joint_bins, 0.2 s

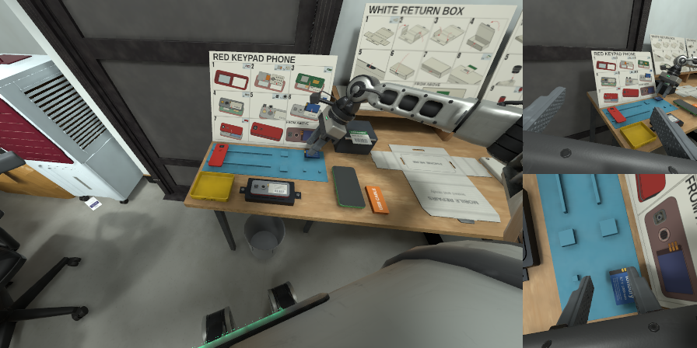R joints 63 68 -69 91 -83 68 -46, 478 -326 862, 17 37 -91, 90 -44 0, 44. L joints 7 37 30 117 -74 73 -47, 428 281 1085, 59 -80 -7, -80 -58 -13, 110. Torso joints 378. Base. Camera 113 -25 1247, 61 -21 -77, -33 -95 0

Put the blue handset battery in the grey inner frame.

126 125 129 113 133 130 111 103 128 128 128 128 128 128 128 255 128 128 128 128
